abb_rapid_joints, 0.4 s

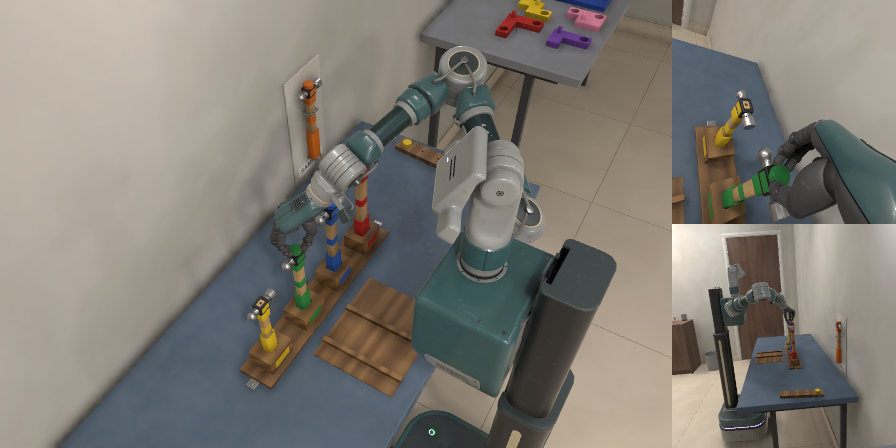R joints 116 46 -112 126 -102 44 -140, 454 -10 266, 3 3 -100, 67 74 4, 17, tips 15 32 123, 24 63 125, 5 65 125, -10 40 61, -21 40 55. Torso joints 620. Base. Camera -132 639 1304, 40 -54 -74, -83 -55 -4
MoveAbsJ [116.3,46.2,-112.5,126.2,-102.0,44.1,-140.3], vmax, fine, tool0;
g_MoveTo 17.4;
Set_thumb [15.3,31.6,123.4];
Set_index [23.5,63.1,124.6];
Set_middle [5.4,65.1,124.5];
Set_ring [-9.8,40.0,61.4];
Set_little [-20.9,39.9,55.5];
Set_torso [619.9];
Set_base [0.0,0.0,0.0];

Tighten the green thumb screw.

MoveAbsJ [116.4,34.7,-109.7,131.0,-117.7,73.5,-83.4], vmax, fine, tool0;
g_MoveTo 3.0;
Set_thumb [17.3,48.4,118.4];
Set_index [22.5,55.2,122.6];
Set_middle [5.7,56.2,121.6];
Set_ring [-9.7,40.9,56.9];
Set_little [-21.2,40.7,52.4];
Set_base [-0.1,-0.1,0.0];
